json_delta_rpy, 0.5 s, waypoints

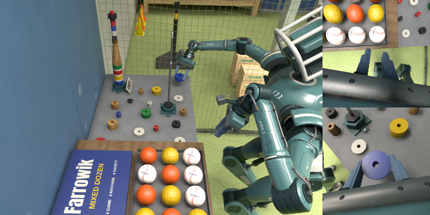R 531 -440 87, 31 63 -71, 89 -46 -1, 55. L 345 249 346, 42 -5 -91, -13 -99 0, 24. Base. Camera 474 934 1030, 9 -75 -66, -99 -14 2

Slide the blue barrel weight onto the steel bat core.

{"right": {"position": {"x": 15.2, "y": 35.4, "z": 192.1}, "rotation": {"roll": 0.2, "pitch": -0.4, "yaw": -6.2}, "grip": 0.37}, "left": {"position": {"x": -0.2, "y": 0.1, "z": 0.0}}, "base": {"forward": -0.1, "left": -0.1, "turn_left": 0.0}}
